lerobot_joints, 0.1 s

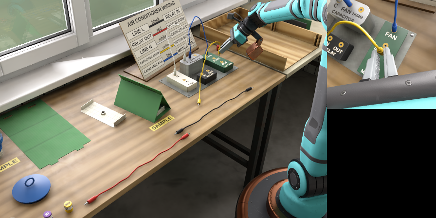R joints 41 2 116 46 57 84, 618 -310 83, 56 32 -77, 50 -87 0, 10. Base. Camera -52 1072 885, 47 -65 -60, -81 -58 0
{"j1.pos": 41.4, "j2.pos": 2.2, "j3.pos": 115.6, "j4.pos": 46.4, "j5.pos": 57.2, "j6.pos": 84.0, "grip.pos": 9, "forward.pos": 0.0, "left.pos": 0.0, "turn_left.pos": 0.0}

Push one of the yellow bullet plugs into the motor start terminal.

{"j1.pos": 39.8, "j2.pos": 3.8, "j3.pos": 114.8, "j4.pos": 46.9, "j5.pos": 55.7, "j6.pos": 84.5, "grip.pos": 0, "forward.pos": 0.1, "left.pos": -0.1, "turn_left.pos": 0.0}
